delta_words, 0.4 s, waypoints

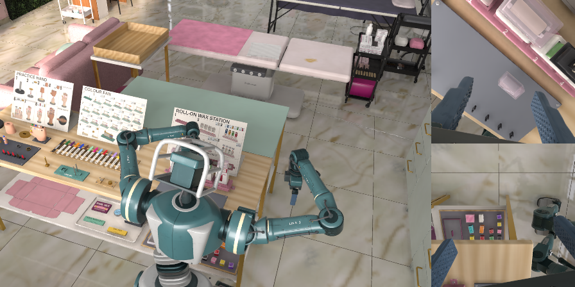R 379 1225 1174, 2 100 0, -9 0 -100, 110. L -70 1290 1426, -1 100 1, 99 1 17, 66. Base. Camera 1466, 2 63 77, 100 -4 0

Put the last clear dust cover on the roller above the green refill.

R right 0 L right 38 down 67 near 48 cw 28 open 5 B500500500
